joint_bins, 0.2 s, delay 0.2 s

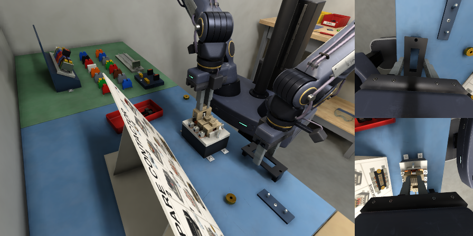R joints -15 38 35 90 -36 76 -20, 414 23 133, 0 0 -100, -99 16 0, 17. L joints 4 14 7 121 -30 50 -76, 363 230 43, 0 1 -100, 99 -15 0, 53. Torso joints 462. Camera 834 342 479, -55 -56 -61, -74 67 5

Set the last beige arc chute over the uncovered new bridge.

128 129 127 129 127 126 129 28 128 128 128 128 128 128 128 104 128
